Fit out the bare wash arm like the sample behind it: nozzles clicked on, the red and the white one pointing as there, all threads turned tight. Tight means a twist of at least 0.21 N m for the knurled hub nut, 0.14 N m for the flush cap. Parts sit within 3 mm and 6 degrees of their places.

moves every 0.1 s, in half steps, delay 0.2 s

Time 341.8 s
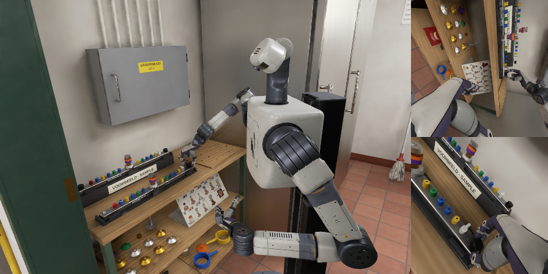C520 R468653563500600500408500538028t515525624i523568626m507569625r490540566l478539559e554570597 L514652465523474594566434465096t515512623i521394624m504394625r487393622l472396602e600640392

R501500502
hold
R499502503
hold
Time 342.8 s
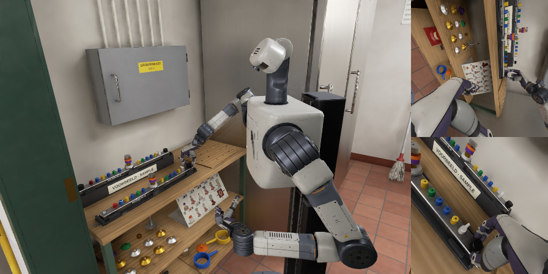C520 R468653564500600500408500540023t515527625i524565626m507567625r490540566l478539559e554570597 L514652465523474594566434465096t515512623i521394624m504394625r487393622l472396602e600640392

R500502500500562500500m500495500
R500502500499594498500t501508498i499494498m500498499
R499500498499610498500t502515497i499491498m499497498r500500498l501501498e374508492
R499500498502614499500t503520495i499489498m499494497r500500497
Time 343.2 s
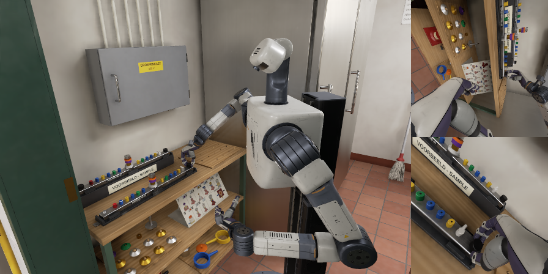C520 R469653564500600499425500566021t514527624i524564625m507563626r490540566l478539559e543571597 L514652465523474594566434466096t515512623i521394624m504394625r487393622l472396602e600640392

R498500501502616499500r500500497l501501497e378498474
R498500501502616499500i498490497r500500497
R498500501501616497500m500494497r500500497l500500498
R498500501501614497500t505518495r500500497l500500498
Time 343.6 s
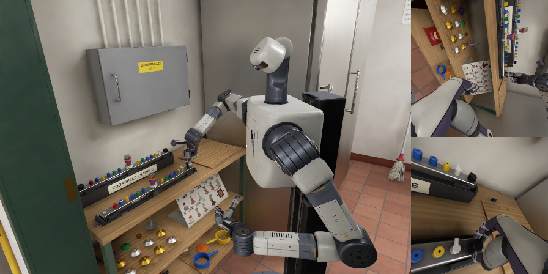C520 R469653563499600499496501600018t513529624i525562626m506563625r490540563l479540556e520571592 L514652465523474594566434465096t515512623i521394624m504394625r487393622l472396602e600640392

R499500503499616498500
R501500502500616500500r500501497l500501498e470502486
R501500502500616500500
R499500503500614500500
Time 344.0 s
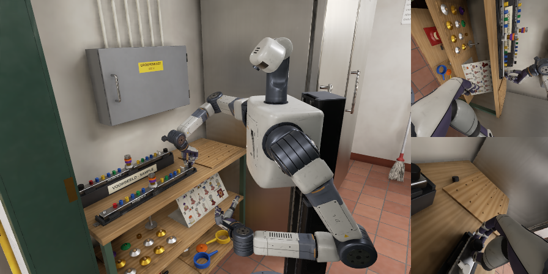C520 R468653563500600500570500571018t513529624i524562626m506562624r490540560l479540554e510573588 L514652465523474594566434465096t515512623i521394624m504394625r487393622l472396602e600640392

R499500503497614499500t506518494r500501498l500501498
R502500504498614501500
R502500504498616501500
R502500504498616501500r499502499
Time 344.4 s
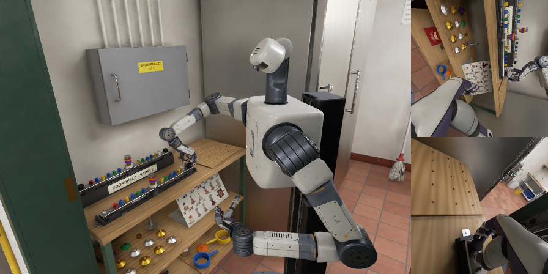C520 R468653563500600500600500498018t513529624i524562626m506562624r490541557l478542552e511574589 L514652465523474594566434465096t515512623i521394624m504394625r487393622l472396602e600640392

R502500504498616501500
R504500503498616501500
R504500503498616501500
R504500503500618500500
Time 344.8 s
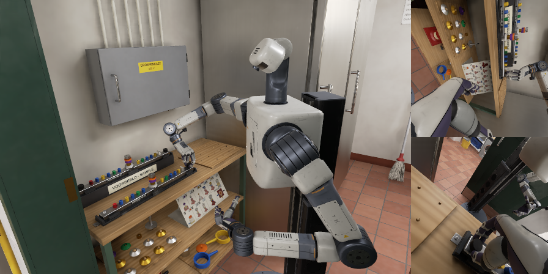C520 R468653563500600500568500427018t514529624i524562626m506562624r490543556l478542551e523574593 L514652465523474594566434465096t515512623i521394624m504394625r487393622l472396602e600640392

R504500503500616500500
R504500503498608501500
R504498503499570503500
R504498503499530503500
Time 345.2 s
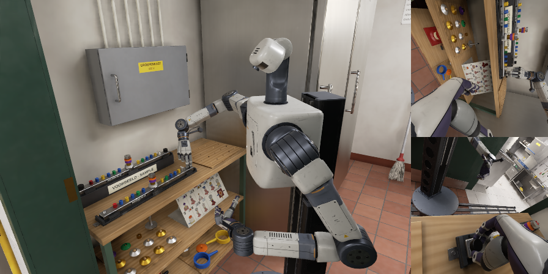C520 R468653563501600501493501400018t514529624i524562626m506562624r490543556l478542551e540571597 L514652465523474594566434465096t515512623i521394624m504394625r487393622l472396602e600640392

hold
hold
hold
R503500501500494500500t503509498i499494498m500497499
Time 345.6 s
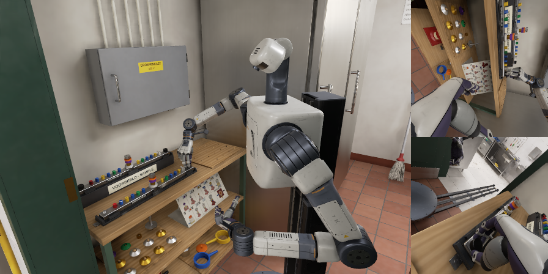C520 R468653563500600500471500404018t514530624i524563626m506563624r490543556l478542551e544570597 L514652465523474594566434465096t515512623i521394624m504394625r487393622l472396602e600640392

R503500501500482500500t499500500i500499500m500499500
R503500501500446500500t500498500i500502500m500502500
R503500501501408502500t500497500i500504500m500504500
R501500502500388500500e408514487
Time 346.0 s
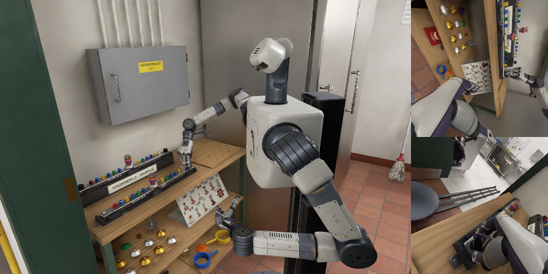C520 R468653563500600500481500402020t514528624i524564626m506563625r490543556l478542551e540571597 L514652465523474594566434465096t515512623i521394624m504394625r487393622l472396602e600640392

R498500501500384500500
R496498502502384499500
R500500500502384499500i500501500
R498498501502384499500r500499502l500499501e433500476
